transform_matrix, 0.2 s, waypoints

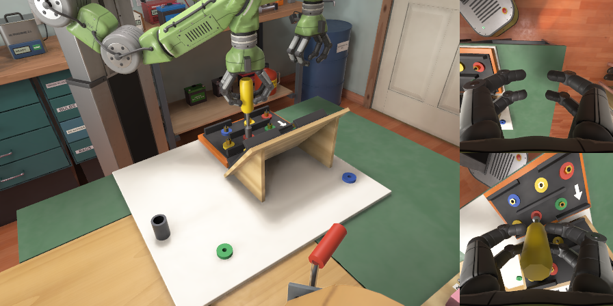R 434 -50 149, 0 0 -100, 83 56 0, 26, tips 18 -22 130, 18 20 131, -18 21 130, -18 -21 131. L 507 242 157, 0 0 -100, 51 86 0, 30, tips 18 23 131, 18 -23 131, -18 -22 130, -18 23 131. Base. Camera 778 -715 529, -43 69 -59, 88 48 -7
right matrix: -0.565 0.825 -0.004 0.434 0.825 0.565 0.004 -0.050 0.005 -0.001 -1.000 0.149; gripper: 0.026; thumb: 0.018 -0.022 0.130; index: 0.018 0.020 0.131; middle: -0.018 0.021 0.130; ring: -0.018 -0.021 0.131
left matrix: -0.861 0.508 0.000 0.507 0.508 0.861 -0.003 0.242 -0.002 -0.002 -1.000 0.157; gripper: 0.030; thumb: 0.018 0.023 0.131; index: 0.018 -0.023 0.131; middle: -0.018 -0.022 0.130; ring: -0.018 0.023 0.131
base: 0.000 0.000 0.000

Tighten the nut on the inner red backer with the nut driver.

right matrix: -0.886 0.464 0.001 0.434 0.464 0.886 0.007 -0.050 0.002 0.007 -1.000 0.149; thumb: 0.018 -0.021 0.130; index: 0.018 0.021 0.131; middle: -0.018 0.020 0.130
left matrix: -0.861 0.508 0.000 0.507 0.508 0.861 -0.002 0.242 -0.001 -0.002 -1.000 0.157; middle: -0.018 -0.023 0.131
